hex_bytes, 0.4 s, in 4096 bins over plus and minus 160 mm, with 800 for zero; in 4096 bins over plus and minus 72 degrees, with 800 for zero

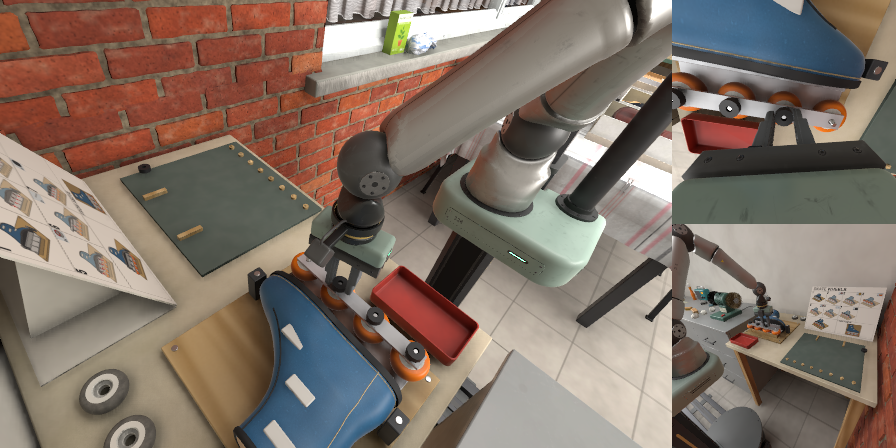R 69 429 319, 0 100 0, -87 0 49, 26. Base. Camera 526, 10 69 72, 99 -14 0

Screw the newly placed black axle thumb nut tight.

8057F5804802800BDCAD2800800800
